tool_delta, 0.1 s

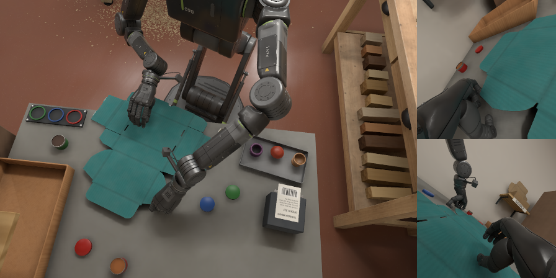R -196 970 462, -16 73 -66, -17 -68 -71, 34, tips 15 22 124, 21 71 125, 4 72 125, -12 72 122, -27 74 109. L -102 1004 175, 0 100 0, 75 0 66, 25, tips 16 -19 106, 16 -74 108, 6 -44 75, -10 -40 66, -21 -39 60. Base. Camera 1009, 4 92 38, 100 -4 0

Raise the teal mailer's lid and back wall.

R498494515499499501499t500500500m500500500r500500500l500500500 L500500500500500500499t500500500i500500500m501500499r500500500l500500500
